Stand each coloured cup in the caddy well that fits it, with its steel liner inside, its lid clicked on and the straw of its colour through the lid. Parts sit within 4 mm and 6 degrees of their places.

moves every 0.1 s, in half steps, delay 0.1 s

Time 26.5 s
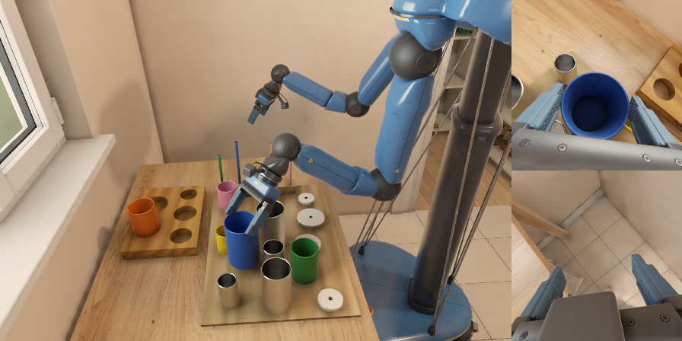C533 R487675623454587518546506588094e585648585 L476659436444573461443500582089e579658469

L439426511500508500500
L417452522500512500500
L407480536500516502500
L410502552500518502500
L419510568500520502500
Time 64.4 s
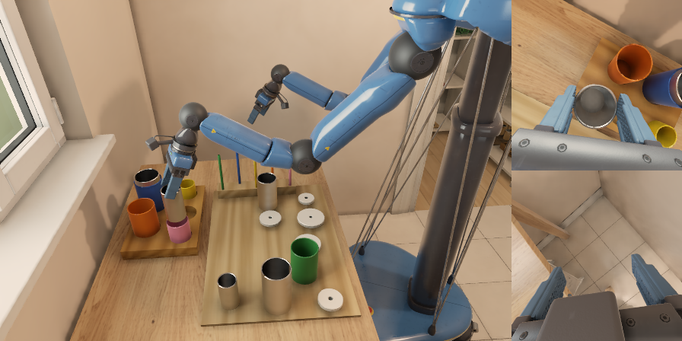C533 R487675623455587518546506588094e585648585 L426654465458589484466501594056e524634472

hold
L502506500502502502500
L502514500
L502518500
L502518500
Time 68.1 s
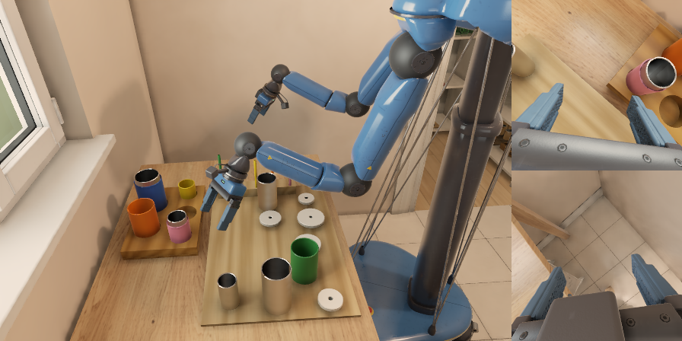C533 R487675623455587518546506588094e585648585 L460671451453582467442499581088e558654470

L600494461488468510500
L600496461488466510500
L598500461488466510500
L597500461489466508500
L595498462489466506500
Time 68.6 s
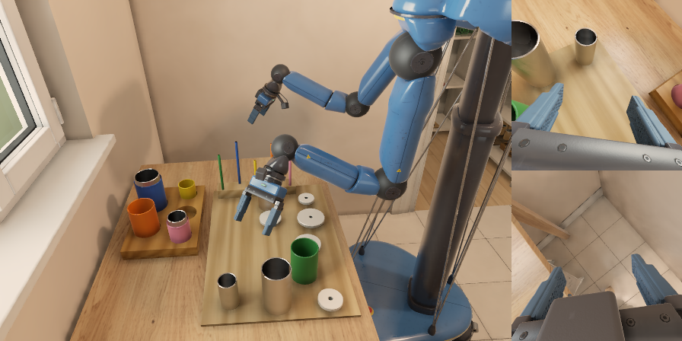C533 R487675623454587518546506588094e585648585 L487670441458572445420500560088e583658470

L593496462489466506500
L593494462489464504500
L582492468490468502500
L566494473492474501500
L553498478494478501500
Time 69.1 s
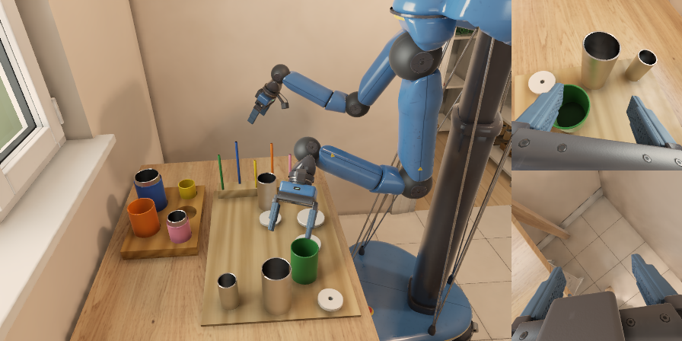C533 R487675623454587518546506588094e585648585 L511668431475565428406500533088e600657469

L542502484496484501500
L526506489498490500500
L513508493500494500500
hold
hold
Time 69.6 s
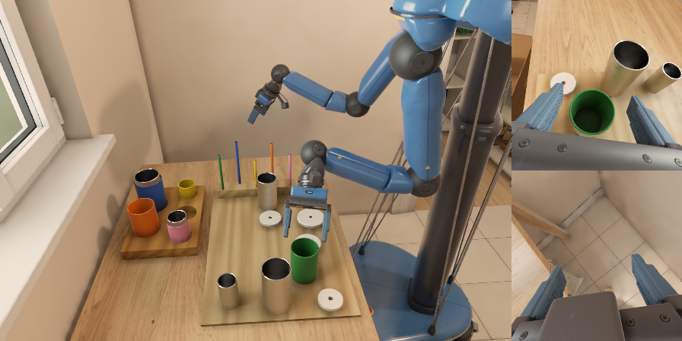C533 R487675623454587518546506588094e585648585 L519669428482563424403500522088e606655469

hold
L500500500
hold
L500502500
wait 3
L500510500
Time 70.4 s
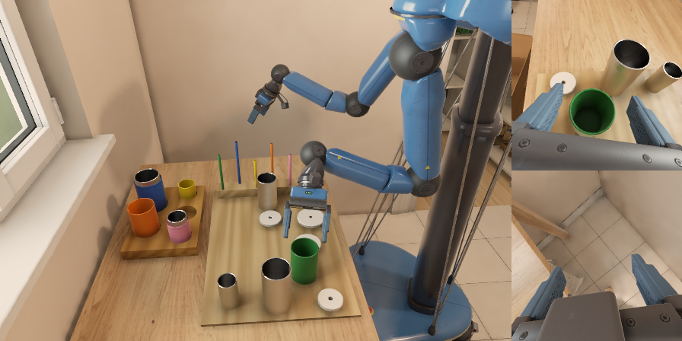C533 R487675623454587518546506588094e585648585 L519670428483563424403500522088e606655469

L502522500
L502528500498498500500
L502528500
L500524502
L500520502500500500460
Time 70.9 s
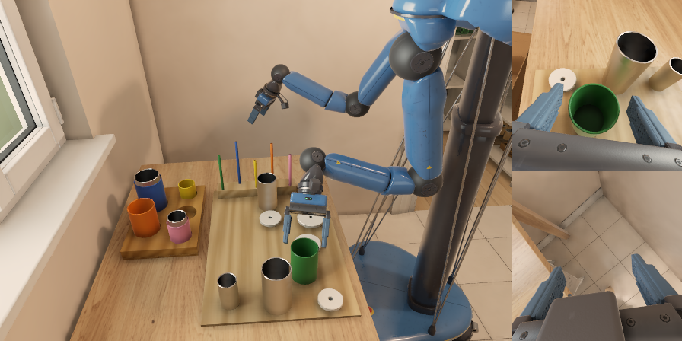C533 R487675623455587518546506588094e585648585 L519676428483562424402500521088e607655468

L500514500500502500460
L500508498502500500460
hold
L500500500500500500460
L500500502500500500490
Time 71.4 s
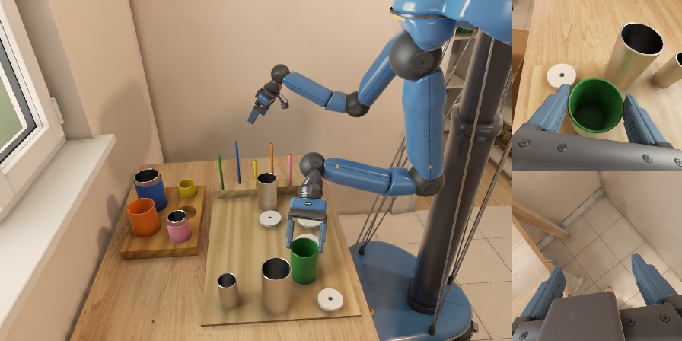C533 R487675623454587518546506588094e585648585 L519679428483563424402500522073e608655468

L500500500500500500490
L500500500500500500490
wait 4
L500486500500502500500
L496472501500504500500
L483460509500510500500
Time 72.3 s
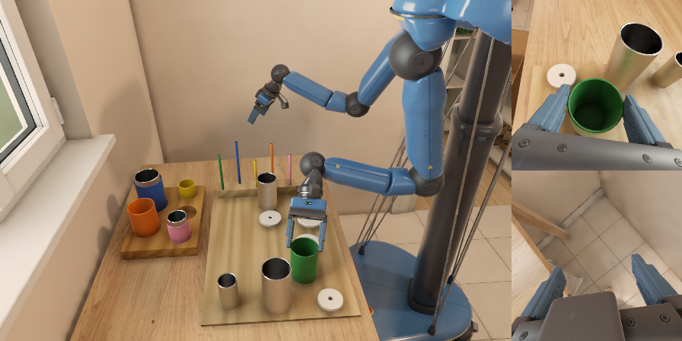C533 R487675623455587518546506588094e585648585 L519677428482563424403500523073e607655468

L465456519500516500500
L443472533500526500500
L423490545498534500500
L418502550498536500500
L419504554500536500500
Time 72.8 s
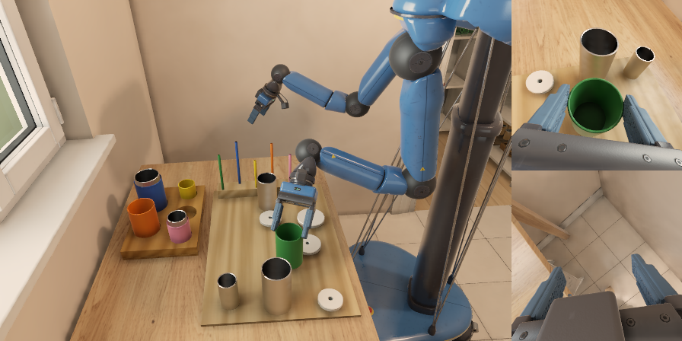C533 R487675623454587518546506588094e585648585 L504670437466562430410500544073e599657468

L422500560502538500500
L422494563502538500500
L423490565500538502500
L421488568500538502500
L420486570500538500500
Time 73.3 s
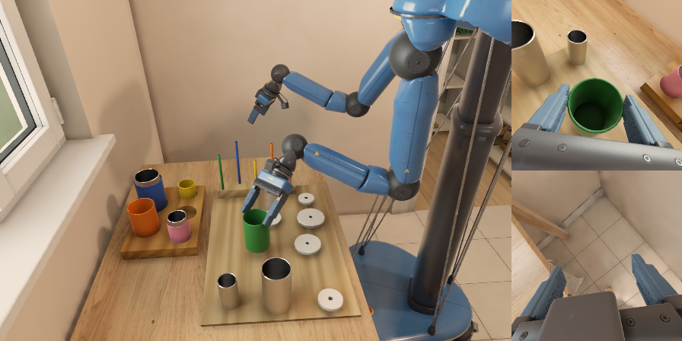C533 R487675623454587518546506588094e585648585 L484669452446563444429500570073e590658468

L414486571500536500500
L411490570500534500500
L409494566502534500500
L408496562502532502500
L408498560500528502500
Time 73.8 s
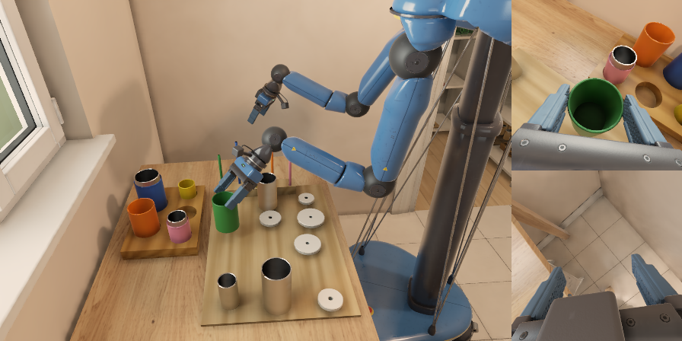C533 R487675623455587518546506588094e585648585 L460667471431563465456501590073e574657473

L407498558500524500500
L407498556502522500500
L417500548502520500500
L432500539500514500500
L447502530500510502500
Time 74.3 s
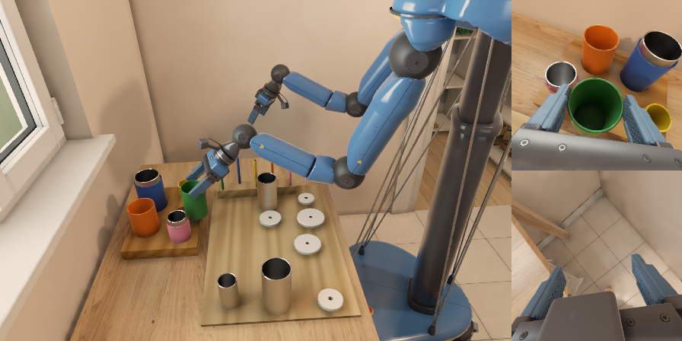C533 R487675623455587518546506588094e585648585 L435667487425563482477500597073e554652478

L461506522500508502500
L476508513
L487508507
hold
L500500500500502500500
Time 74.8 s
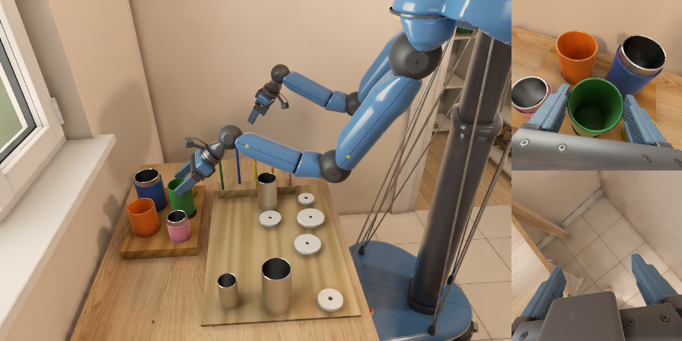C533 R487675623455587518546506588094e585648585 L425668492423563486482500598073e546648480

hold
hold
L502506500
L502514500502500500500
L500518500
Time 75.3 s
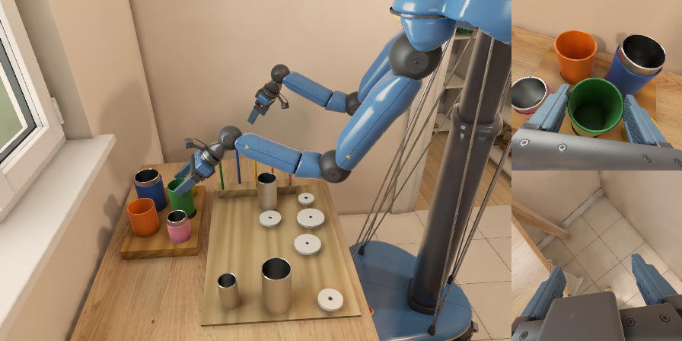C533 R487675623455587518546506588094e585648585 L425669492423563487483500599073e546648480

L500520500
L502522500
L502530500
L498526498
L500518500
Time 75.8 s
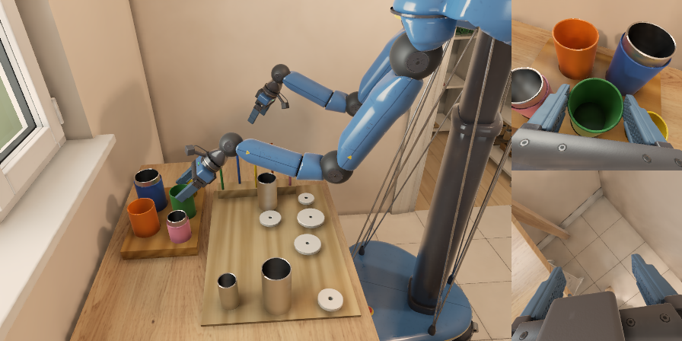C533 R487675623454587518546506588094e585648585 L425675492423563487483500599073e547649480

L500510500
L500506500
hold
hold
hold
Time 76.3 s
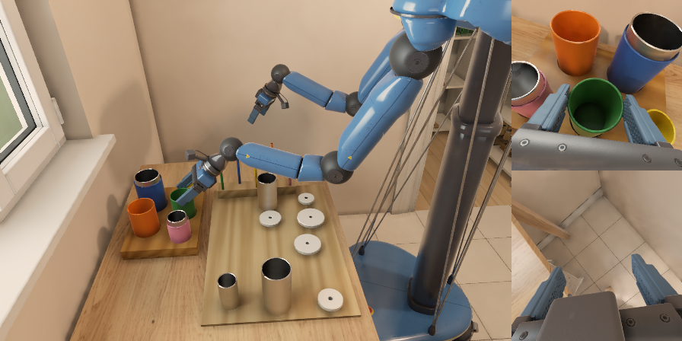C533 R487675623454587518546506588094e585648585 L425678492423563487483500599073e547649480

L500502500500500500515
hold
hold
hold
hold
hold
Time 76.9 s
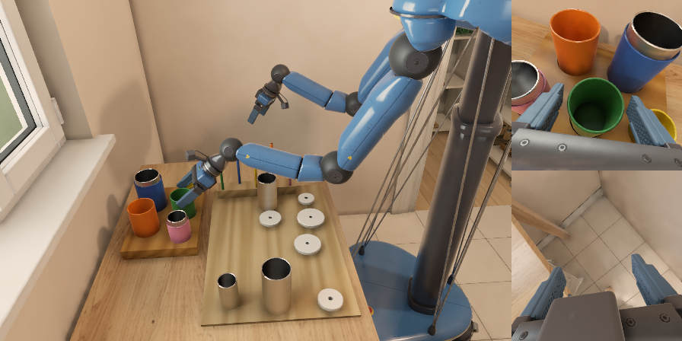C533 R487675623455587518546506588094e585648585 L425679492423563487483500599088e547649480

L500488500
L500468500
L508456490500498500500
L522456476500496498500
L538470454501492496500
